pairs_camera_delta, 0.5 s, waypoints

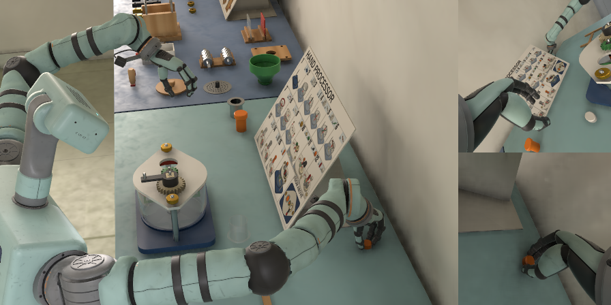R 306 197 1632, 4 84 54, 78 -37 50, 17, tips 13 23 105, 20 53 106, 5 53 106. L -121 -151 1844, 27 86 44, -88 4 47, 38, tips 13 -14 104, 20 -64 105, 5 -65 105. Base. Camera 1082, -4 -84 -55

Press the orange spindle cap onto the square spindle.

R: position x=+0 y=+0 z=+0 rotation rx=+0.0 ry=-0.4 rz=-0.1 grip=-17 thumb thumb_x=+1 thumb_y=+12 thumb_z=-4 index index_x=-1 index_y=-6 index_z=-2 middle middle_x=+0 middle_y=-6 middle_z=-3 | L: position x=+0 y=+0 z=+0 rotation rx=+0.1 ry=+0.0 rz=+0.0 grip=+1 thumb thumb_x=+1 thumb_y=+0 thumb_z=+0 index index_x=+0 index_y=+0 index_z=+0 | base forward=+0 left=+0 turn_left=+0.0
